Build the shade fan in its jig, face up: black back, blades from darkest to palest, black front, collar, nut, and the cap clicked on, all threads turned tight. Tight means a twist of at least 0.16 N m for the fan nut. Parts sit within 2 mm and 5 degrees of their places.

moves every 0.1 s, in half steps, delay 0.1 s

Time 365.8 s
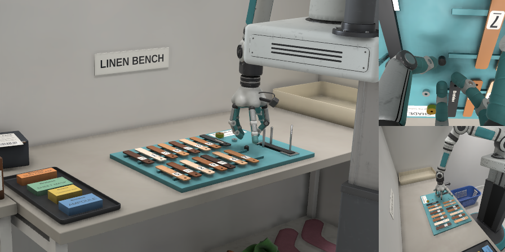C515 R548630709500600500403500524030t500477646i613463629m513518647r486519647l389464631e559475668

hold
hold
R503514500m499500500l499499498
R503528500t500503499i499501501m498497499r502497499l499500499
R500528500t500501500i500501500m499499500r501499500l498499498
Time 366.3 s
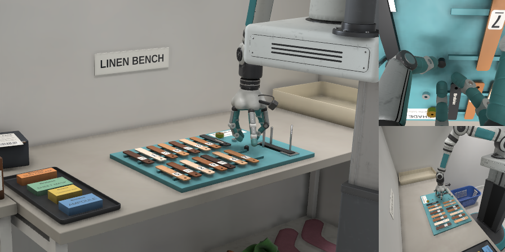C515 R548633709500600500403500524030t500477646i613463629m513518647r486519647l389464631e559476668

R500522500t500502499m499498499r501498499
R502520499t500505498i497501502m497496498r503496498l499500499
R502518496t500499500i501499499m500499500r500500501l498500498
R500508497t500502499i499500501m498498499r502498499l500500499
Rt500505498i496501503m497496498r503496498l502500501
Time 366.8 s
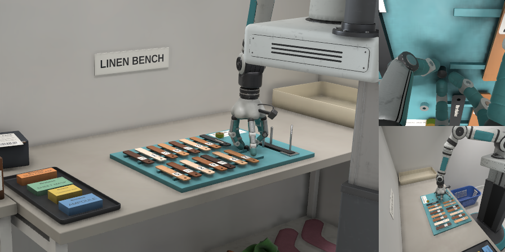C515 R548639709500600500403500524023t500480645i612464630m511515646r488516646l390465632e558482670

Rt500507497i494502505m496495497r504494496l505501504
Rt500505498i494502505m497496498r503496498l505502504
R502500499t500495504i505498496m502503503r498503503l493498494
Rt500493503i506498495m503504503r496505503
Rt500498501i504499497m501501501r499502501l491497492
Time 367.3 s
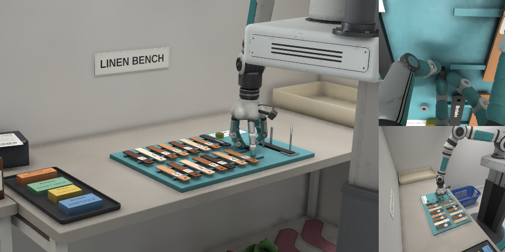C515 R548639709500600500403500524019t500481646i611464631m510514646r490514646l392465634e558483670

Rt500504498i497501503m498497498r502497498l499500499
Rt500500501i501500499m500500501r500500501l498499498
Rt500502501m499498501r501498501
Rt500501502m499499502r501499502
Rt500504500m498496500r502497500
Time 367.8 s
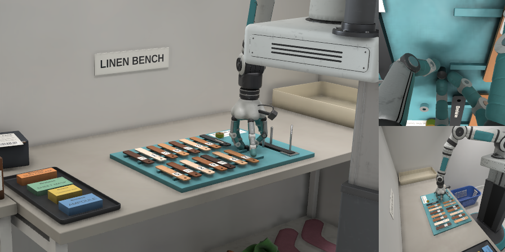C515 R548639709500600500403500524017t500483646i611464631m509513647r490514647l388463630e558483670

Rt500504500m497496500r503496500
Rt500505500m496495500r503496500
Rt500499500m499499500r503496500
Rt500502498i502499498m498497497r501498498
Rt500506496i499500501m496495496r503496496l503501503
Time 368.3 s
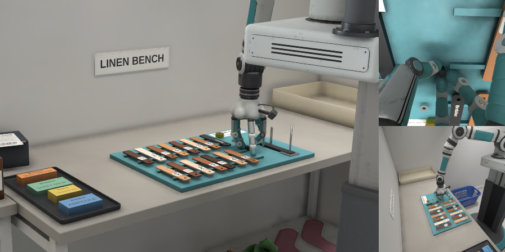C515 R548639709500600500403500524012t500484647i611464631m508510647r492510647l387463629e558482670

Ri496501503m497496497r502498497l506502505
R502496499i494502505r502497498l507502506
R502492499i494502505l506502505
R499486498i494502505r503496498l506502505
R499480498500490500500i494502504l506502505
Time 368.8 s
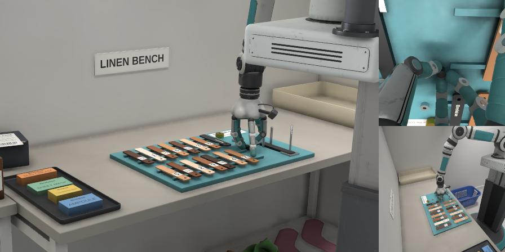C515 R548638709500600500403500524011t500486646i605466636m508510647r492511646l394465635e558482670

R500476500500480500500i497501502
R499476506500474500500l501501501
R496478511500468500500i497501501
R493484520500466500500
R492492526500466500500i496501502
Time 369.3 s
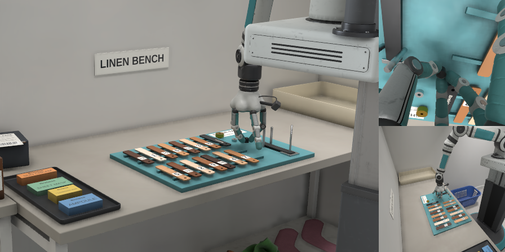C515 R547632712500600500400500499011t500486646i598468640m508510647r492511646l398467639e559478669

R492500526500464500500i495501503
R493502523500464500500
R495506516501466502500
R497510510501468502500
R500512503500474500500
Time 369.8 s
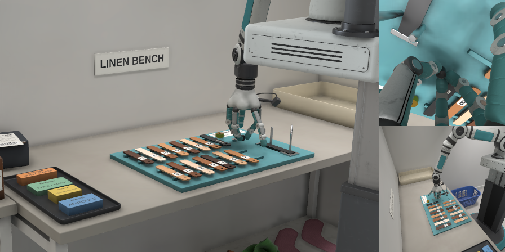C515 R545634718500600500406500466011t500486646i593469643m508510647r492511646l398467639e558482670

R501512502500482500500
R500514500500490500500
R502512499
R502510499
R502510499
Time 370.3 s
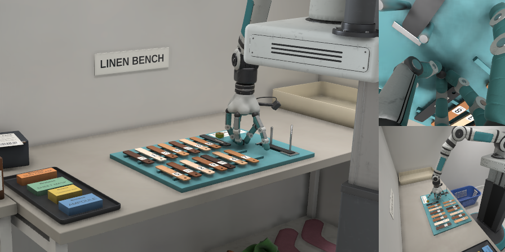C515 R545638718500600500409500458011t500486646i593469643m508510647r492511646l398467639e558486671

hold
hold
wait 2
Rt500503499m499498499r502498499
Rt500499500m500499500r500499500
Rm500501500r500501500
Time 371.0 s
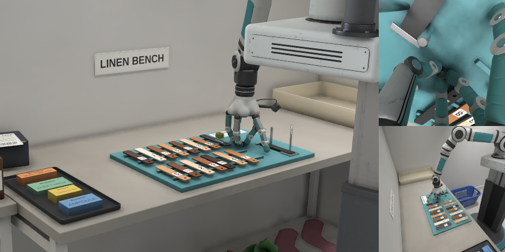C515 R545639718500600500409500458011t500485646i593469643m508510647r492511647l398467639e558487671

Rm500501500r499501500
Rt500499500m501501500
Rt500499500m501501500r499501500
Rt500495500i501500499m503504500r497504500
Rt500492500i510497494m505508500r495507500l494498495
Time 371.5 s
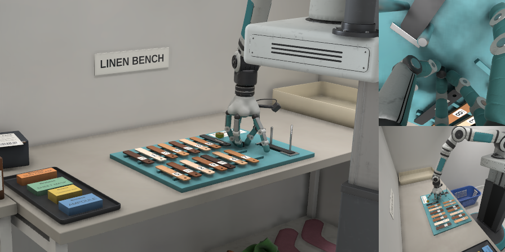C515 R545639718500600500409500458015t500484647i593469643m509512647r491512647l398467639e558487671

Ri513496492l492497493
Rt500496500i515495490m504505500r497505500
Ri510497492l493497494
Ri506498495l493498494
R498488494500498500500i504499496l493498494
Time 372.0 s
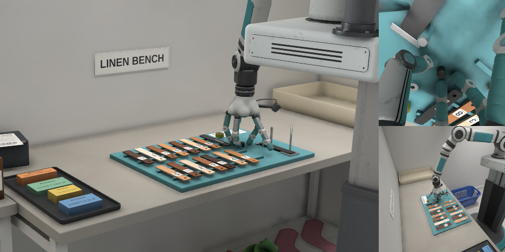C515 R545639718500600500409500458031t500476647i608465633m514519647r486519647l392465634e558487671

R495470486500496500500l496499496
R485462467500492500500i504499496
R473470438500490500500
R463484418500488500500i504499496l497499497
R458494411500486500500
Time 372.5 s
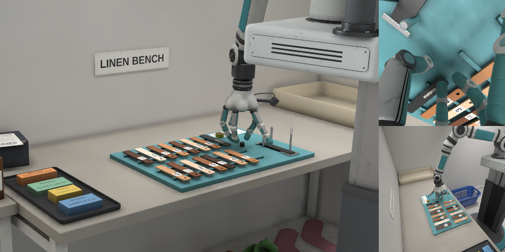C515 R542633711500600500412500453032t500476647i609464632m514519647r486519647l390464632e555478668

R457500410500486500500
R458500409500486500500
R459502410500486500500
R460500415498486501500
R466500425498488501500
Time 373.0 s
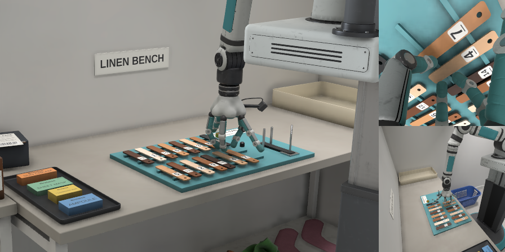C515 R529633684501600500419501441032t500476647i609465633m514519647r486519647l388464630e541471659

R475500441500492500500
R485500464500496500500
hold
hold
hold
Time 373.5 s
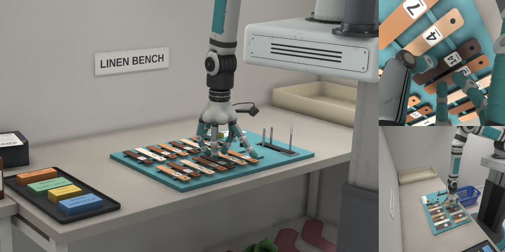C515 R524633674501600500422501437032t500476647i609465633m514519647r486519647l388464630e536471656

R502498499
R502500499
R504510499501502502500
R506522501501506502500
R504520499498506501500
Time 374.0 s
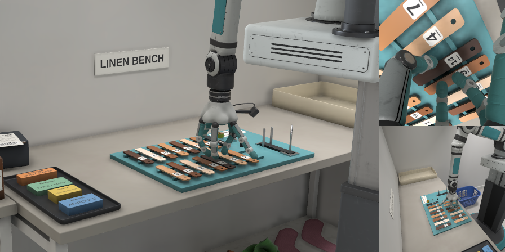C515 R524635674500600500422500438032t500476647i609465633m514519647r486519647l388464630e536473657

R500512497498504501500
R496504495500502500500
R495502494m500501500
R495500494
R495500494
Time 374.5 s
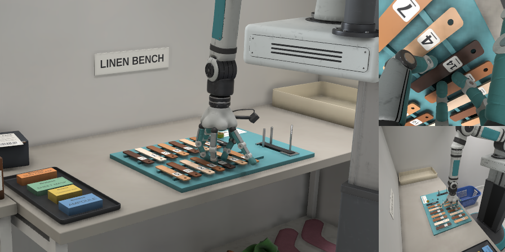C515 R523637673500600500420500440031t500476647i609465633m514519647r486519647l388464630e534475657

R495500494
R496498495
R498492497
R502484499
R510478507
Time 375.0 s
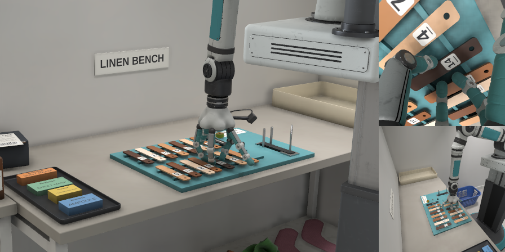C515 R522636672500600500420500440032t500476647i609465633m514519647r486519647l388464630e534473656

R518476514
R514484509
hold
hold
hold
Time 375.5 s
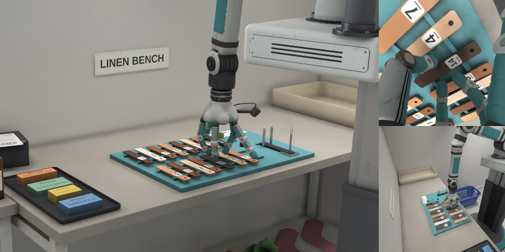C515 R524633674500600500420500440032t500476647i609465633m514519647r486519647l388464630e536471656

hold
R503500500
hold
hold
hold
R495510496500498500500
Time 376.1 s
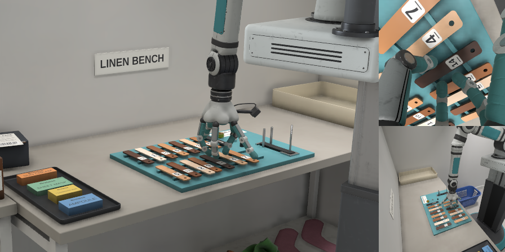C515 R525633674500600500420500440032t500476647i609465633m514519647r486519647l388464630e536471656

R490522493500494500500
R492528493
R498524497
R500512497501498502500
R502502499
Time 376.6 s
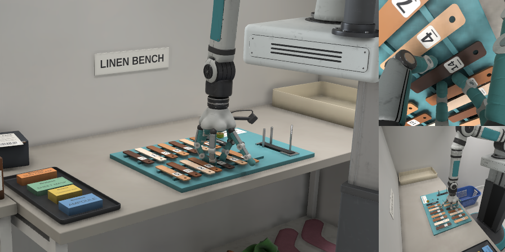C515 R523639673500600500422500438032t500476647i609465633m514519647r486519647l388464630e534476657

hold
hold
Rt500502500m499499500r501499500l499500499
Rt500505500m497496500r503496500
hold
Rt500505500m497496500r503496500
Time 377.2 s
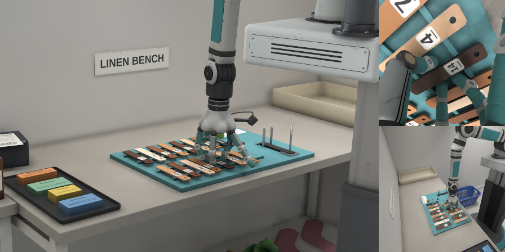C515 R523639673500600500422500437027t500479647i609465633m513518647r487518647l389464631e534476657

Rt500500499r500499500l498499498
Rt500505498i503499497m498496498r502496498l499499498
Rt500509496i500500499m495494496r504493496l501500501
Rt500512494i497501503m494492495r506491495l505501504
R502494499i495502504l506502505
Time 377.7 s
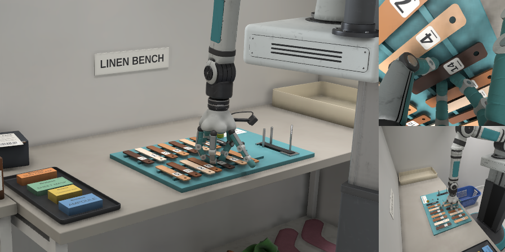C515 R523639673500600500422500437023t500480647i608465634m511516647r489516647l391465633e534476657

R504476502t500512494i495501504m496491495l507502505
R510456507i495501503r505491495l506502505
R530446523i495502504l506502504
R550444540m497491496r504491495l506502504
R564448552i495502503l504501502
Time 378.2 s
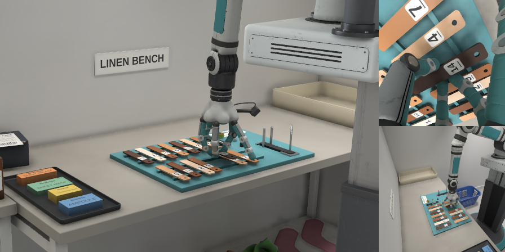C515 R526631675499600500422500437022t500481647i601467639m510516646r490516646l399467639e538469656

R570454555i499500501l504501502
R571458557l504502502
R569458558i499500501r503491496l505502503
R572464558i499500500l505502503
R576472560i500500499l504501502
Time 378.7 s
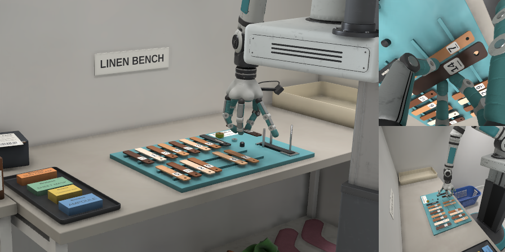C515 R546618692499600500422499437022t500481647i599468641m511516646r490516646l406470643e559459660

R577484562
R574492561
R572498558m497491496l502501500
R564502552
R547508535
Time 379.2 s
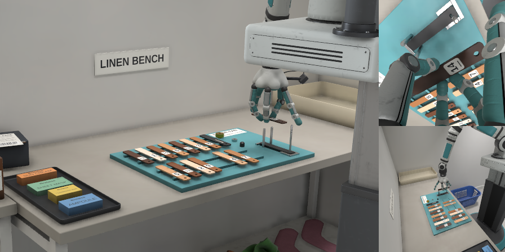C515 R564615707499600500422499437022t500481647i595469643m511516646r489516646l410471645e571461663

R526514518500498497500
R509512506
hold
Rr502490496
hold
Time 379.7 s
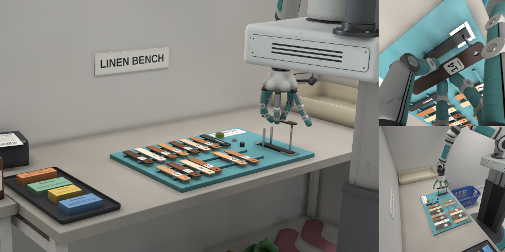C515 R571618713500600500423500436022t500481647i595469643m511516646r489516646l412471645e575465666

hold
hold
hold
R499496496
hold
R500498497
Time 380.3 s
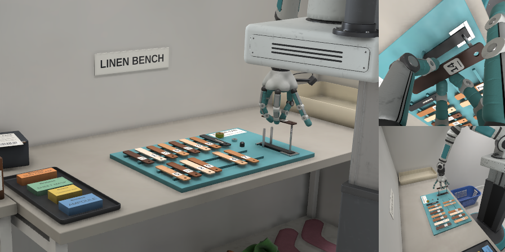C515 R571618713500600500423500437022t500480647i595469643m511516646r489515647l412471645e574464666

Rm498491496
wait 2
R500500497501498502500
R500504497
R500510497500498500500
R502508499
hold
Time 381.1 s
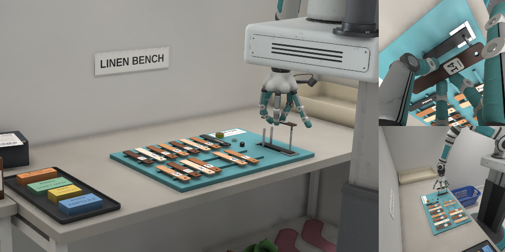C515 R571619713500600500424500436022t500480647i595469643m511515646r489515647l412471645e574466667

R500498497
hold
hold
R500514497
R500530497500502500500t500513493m499491496
R500542497
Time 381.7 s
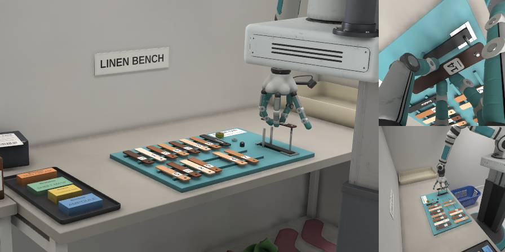C515 R571622713500600500424500436022t500480647i595469643m511515646r489515647l412471645e574469668

R500548500
R500552497
R500552497
R500544497
R500532497
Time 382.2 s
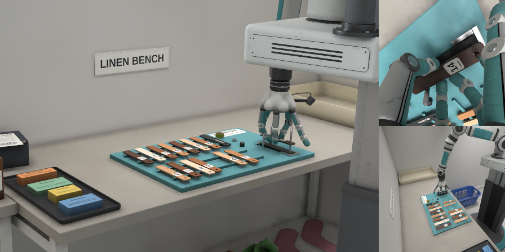C515 R571636713500600499423500436022t500480647i595469643m511515646r489515647l412471645e574481672

R500516497
hold
hold
R500500497t500509495i504499497m499493497r501493496
Rt500503498i501500499m500498499r500497499
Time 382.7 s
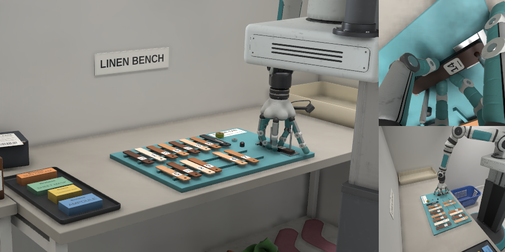C515 R571639713500600500423500436022t500481647i595469643m511515646r489515646l412471645e574483673

Rt500499500i501500500m500501500r500501500
Rr500501500
R500498497t500499500m501501500r499501500
R500494497t500499500r499501500
R500482497t500497500i504499498m503502500r497503500l496499498
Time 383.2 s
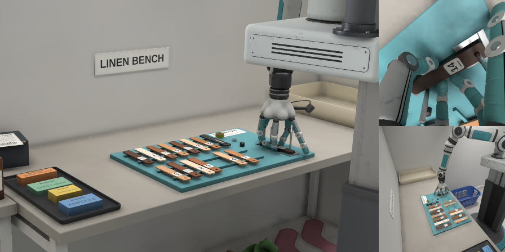C515 R571639713500600500423500436026t500479647i595469643m512517647r488517647l412471645e574483673

R500464497t500494500i508497494m504505500r496505500l490497495
R500436497t500494500i512496491l483494490
R492418496t500497500i508497494
R461428485i513496489l489496493
R427452473i509497492l492497494
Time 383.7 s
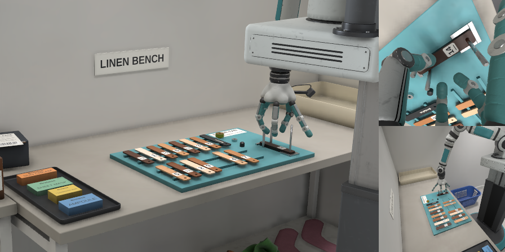C515 R569625712500600500423500436038t500472647i603467638m516522647r485521647l396466636e574472669

R406476466l493498494
R399492464i506498495
R398502465i506498495l497499497
R399508464
R399510464
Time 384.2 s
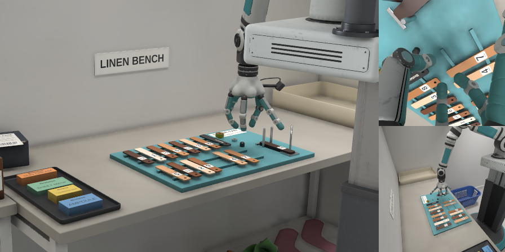C515 R540621702500600500423500436038t500473647i611464631m516522647r484522647l388464630e554466662

R398510465
R397510463
R397510463
R399510464
R401510465
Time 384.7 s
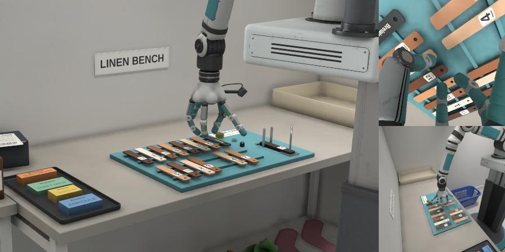C515 R514624694501600500423500436038t500473647i612464630m516522647r484522647l388463629e539469657

R399510466
R398510465
R398510465500502503500
R399510466
R401510465
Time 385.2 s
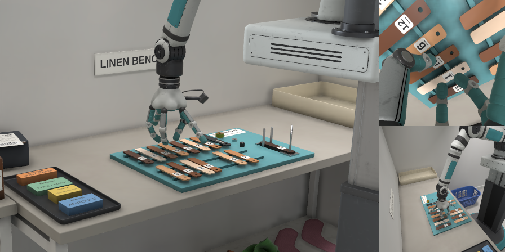C515 R486628685500600500422500437038t500473647i612464630m516522647r484522647l388463629e523476648

R406512466500500500500
R428518475
R456524486
R482516493
hold
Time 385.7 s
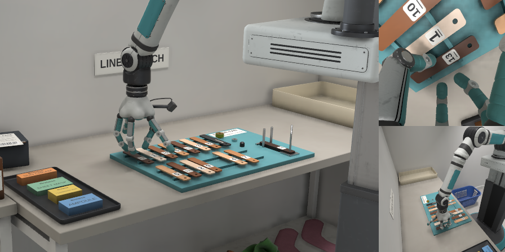C515 R466633678501600500422500437038t500473647i612464630m516522647r484522647l388463629e512487641

hold
hold
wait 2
R502498503
hold
R504498502
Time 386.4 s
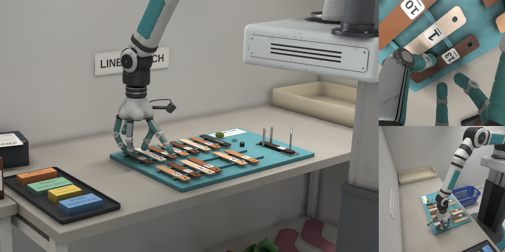C515 R466633678500600500422500437038t500473647i612464630m516522647r484522647l388463629e513487641

hold
hold
hold
R503512500t500503500m498497500r502498500
R504524499t500504499m498498499r502497499l500500501
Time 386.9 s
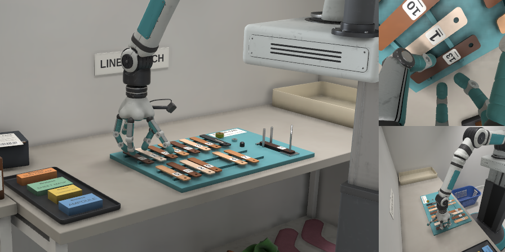C515 R466634678500600500422500437037t500473647i612464630m516522647r484522647l388463629e513488642

R504528499t500501500m499499500r501499500l499500500
R500520500t500501500m499499500r501499500
R502512499t500505498i499500501m498496498r502497498l502501502
Rt500501500i500500499m500499500r500499500l500500499
hold
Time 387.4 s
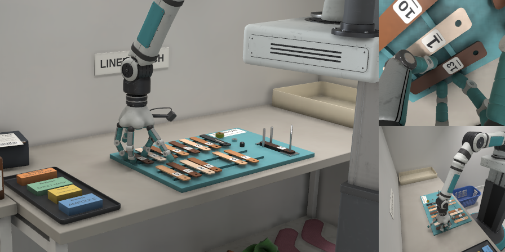C515 R466639678500600500422500437029t500478645i612464630m513518645r487518645l388464630e512492642

Rr499501501l499499499
Rt500500501m500500501r500500501
Rt500504500m497497500r502497500
Rt500505500r503496500
R503498500t500505500m497496500r503496500
